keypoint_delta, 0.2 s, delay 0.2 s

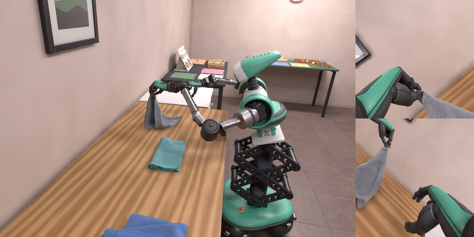R 86 595 1879, -51 86 -2, -86 -51 -4, 60, tips 15 9 124, 24 84 125, 6 84 125, -10 40 66, -21 39 60. L -143 503 1599, -60 75 28, 68 66 -32, 0, tips 15 -36 125, 25 -50 125, 2 -47 125, -10 -43 56, -22 -42 51. Base. Camera 1540, 1 39 92, 100 -3 0

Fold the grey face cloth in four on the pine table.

R500500500496498500504502500t500500500i500500500m500500500r500500499l500500500 L477525493504504495503505495t503476490i496510496m502509495r500500500l500500500 B500500500
